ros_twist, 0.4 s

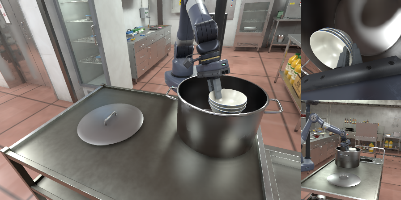R 242 536 1053, -4 39 -92, 9 -92 -39, 11. Camera 634 944 1363, -28 -81 -51, -93 36 -6

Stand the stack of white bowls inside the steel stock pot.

twist: {linear: {x: -0.001, y: 0.002, z: -0.198}, angular: {x: 0.00, y: 0.00, z: 0.00}}
gripper: {position: 0.001}
